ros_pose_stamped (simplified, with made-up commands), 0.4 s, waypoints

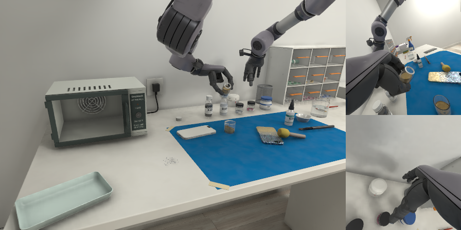R 616 94 138, 0 0 -100, 100 0 0, 96, tips 15 -12 123, 26 105 124, 5 106 125, -16 106 122, -40 102 103. L 359 233 154, -4 -50 -87, -52 75 -41, 28, tips 15 -25 124, 22 -68 125, 5 -69 125, -12 -42 56, -28 -39 51. Base. Camera -568 332 373, 93 12 -34, 12 -99 0
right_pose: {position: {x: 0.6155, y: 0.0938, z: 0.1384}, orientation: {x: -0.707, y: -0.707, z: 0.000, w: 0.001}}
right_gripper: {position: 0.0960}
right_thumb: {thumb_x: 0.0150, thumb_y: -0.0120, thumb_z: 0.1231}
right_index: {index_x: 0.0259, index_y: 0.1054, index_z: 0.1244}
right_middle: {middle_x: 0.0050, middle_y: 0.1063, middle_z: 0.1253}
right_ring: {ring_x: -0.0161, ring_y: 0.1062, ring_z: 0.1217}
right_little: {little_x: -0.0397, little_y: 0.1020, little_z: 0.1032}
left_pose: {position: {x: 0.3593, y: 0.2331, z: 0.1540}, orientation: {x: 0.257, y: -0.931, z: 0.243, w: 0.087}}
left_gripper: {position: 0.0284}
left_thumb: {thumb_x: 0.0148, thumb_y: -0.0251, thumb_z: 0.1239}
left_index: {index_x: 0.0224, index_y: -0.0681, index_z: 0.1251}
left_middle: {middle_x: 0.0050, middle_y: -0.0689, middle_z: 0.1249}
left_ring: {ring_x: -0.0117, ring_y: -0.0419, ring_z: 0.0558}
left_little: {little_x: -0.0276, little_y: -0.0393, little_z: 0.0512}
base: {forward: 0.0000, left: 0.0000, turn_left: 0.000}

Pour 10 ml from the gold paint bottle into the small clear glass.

right_pose: {position: {x: 0.6154, y: 0.0937, z: 0.1383}, orientation: {x: -0.707, y: -0.707, z: 0.000, w: 0.000}}
left_pose: {position: {x: 0.3407, y: 0.2252, z: 0.1105}, orientation: {x: 0.215, y: -0.942, z: 0.255, w: -0.045}}
left_gripper: {position: 0.0138}
left_thumb: {thumb_x: 0.0160, thumb_y: -0.0384, thumb_z: 0.1206}
left_index: {index_x: 0.0214, index_y: -0.0609, index_z: 0.1233}
left_middle: {middle_x: 0.0050, middle_y: -0.0627, middle_z: 0.1230}
left_ring: {ring_x: -0.0116, ring_y: -0.0419, ring_z: 0.0557}
left_little: {little_x: -0.0273, little_y: -0.0394, little_z: 0.0511}
